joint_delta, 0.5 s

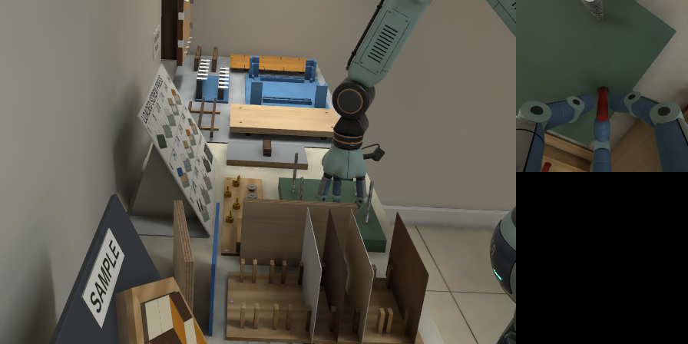R joints 12 35 119 0 21 -111, 416 -96 70, 1 -2 -100, -14 99 -2, 19, tips 0 -18 146, 15 9 145, -15 8 145. Torso joints 321. Base. Camera 473 1139 671, 9 -91 -40, -99 -12 7

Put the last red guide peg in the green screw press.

R485488434505601710511t500495501i505503501m495503501
